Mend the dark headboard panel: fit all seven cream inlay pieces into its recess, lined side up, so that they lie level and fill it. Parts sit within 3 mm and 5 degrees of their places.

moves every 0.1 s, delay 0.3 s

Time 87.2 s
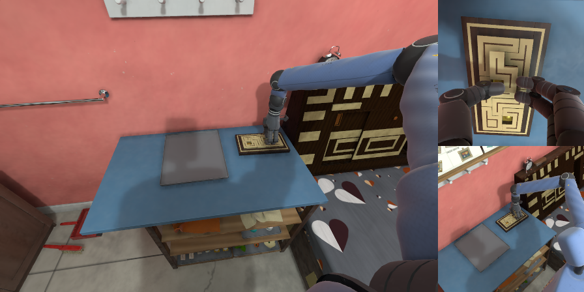C543 R569667445501600500508500400018t500478659i515518660m485517660e625535363

R499503499
R500503499
R500501499
R499501498
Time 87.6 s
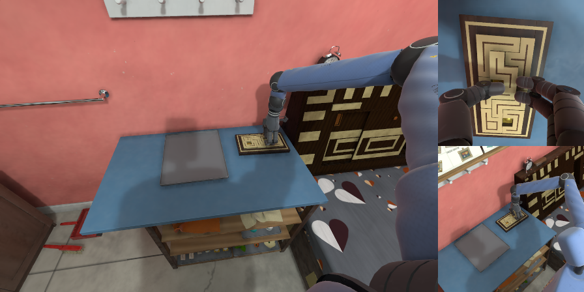C543 R569669445501600500508500400018t500478659i515518660m485517660e625536364

R499500498
hold
hold
Rt500503499i500498500m500497499
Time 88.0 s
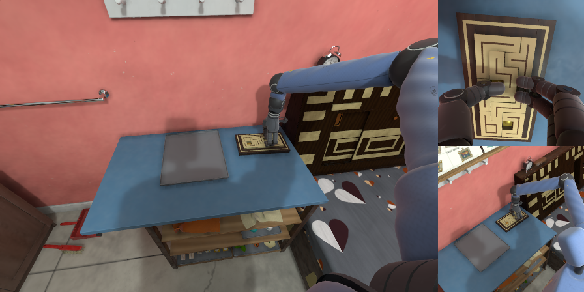C543 R569671445501600500508500400018t500478659i515518660m485517660e625536364

Rt500499500i500499500m500499500
Rt500498500i500502500m500502500
Rt500497500i500504500m500503500
Rt500495500i500507500m500508500
Rt500497500i500506500
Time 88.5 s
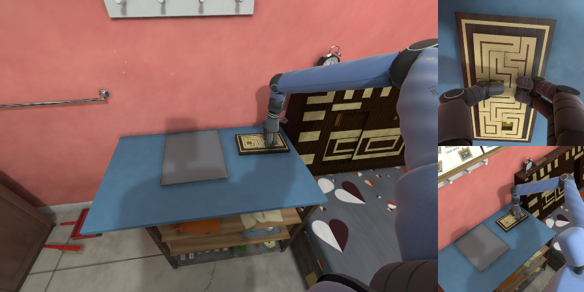C543 R569671445501600500508500400018t500478659i515517660m485517660e625537364

hold
hold
hold
hold
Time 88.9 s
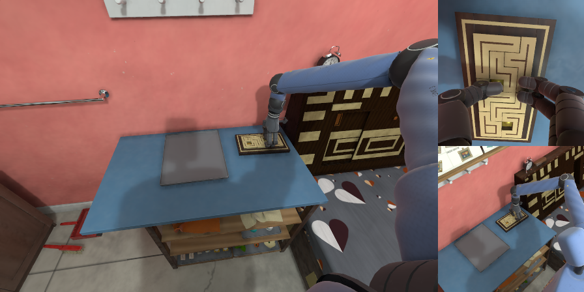C543 R569671445501600500508500400028t500473659i515523660m485523660e625537364

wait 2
R499493499
R499486498
R499475493502500499500
R499467487504500499500e515484488
R498463479507500500500e524482481
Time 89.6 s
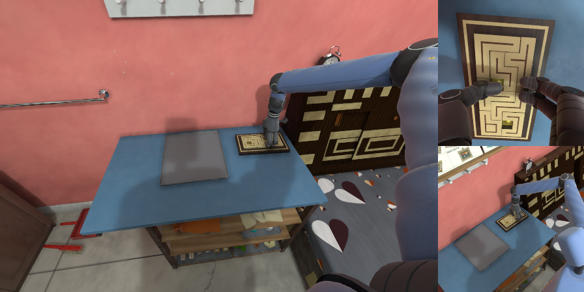C543 R569670445501600500508500400030t500473659i515525660m485525660e625536364

R497464472509500500500
R497470465511500499500
R496476461512500499500
R496482458513500499500e535507470
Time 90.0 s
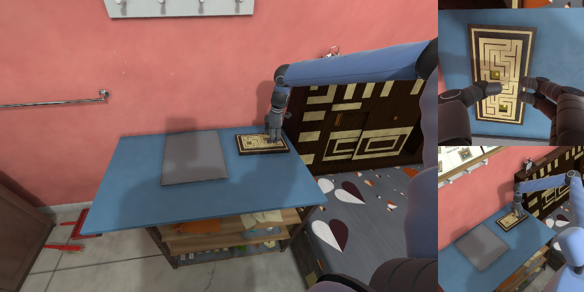C543 R569657439501600508508508401030t500473659i515525660m485525660e632529358

R496485457513500499500e534515471
R496487458513500499500
R496488461512500499500
R496490465511500499500
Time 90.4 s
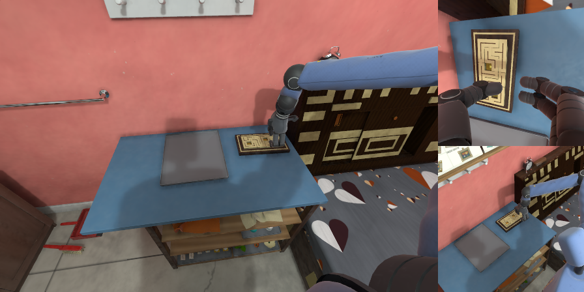C542 R567647423503596528509527404030t500473659i515525660m485525660e648527345

R496492470509500500500
R497495478507500500500
R498497485504500499500
hold
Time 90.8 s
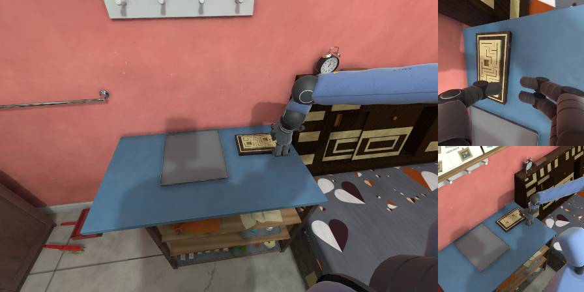C542 R566642408504589545509545411030t500473659i515525660m485525660e658532335

R499499497500500500500
hold
hold
hold
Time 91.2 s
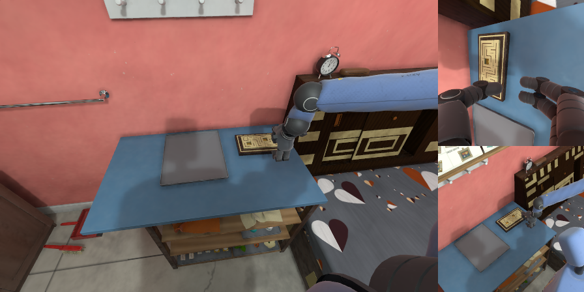C542 R565642403504587550510549413030t500473659i515525660m485525660e660533333

R499498499
hold
hold
hold
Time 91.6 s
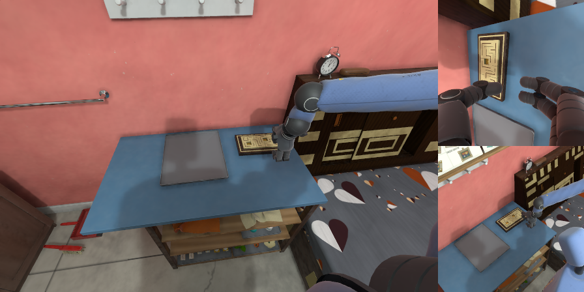C542 R565642403504587550509549413030t500473659i515525660m485525660e660533333

hold
hold
hold
hold
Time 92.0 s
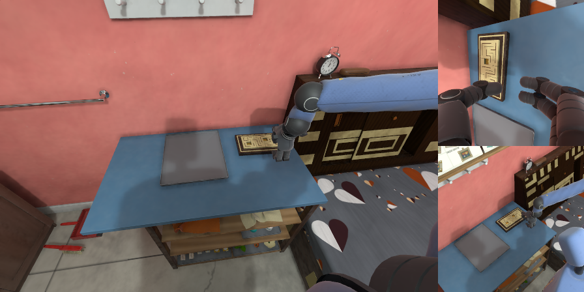C542 R565642403504587549509549413030t500473659i515525660m485525660e660533333

done
